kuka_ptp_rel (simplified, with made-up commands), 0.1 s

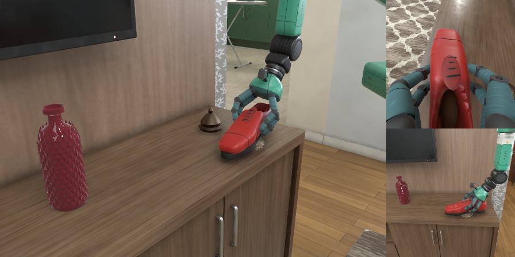R joints 12 46 131 121 39 -99, 533 36 838, 48 45 -76, 80 -58 16, 63, tips 18 -42 147, 18 37 146, -18 35 146, -18 -41 147. Torso joints 792. Camera 736 998 1231, -4 -92 -39, -100 5 -2

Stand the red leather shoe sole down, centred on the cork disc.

PTP_REL {A1 0.00, A2 0.17, A3 -0.08, A4 0.08, A5 0.03, A6 -0.10}
GRIP(48.8)
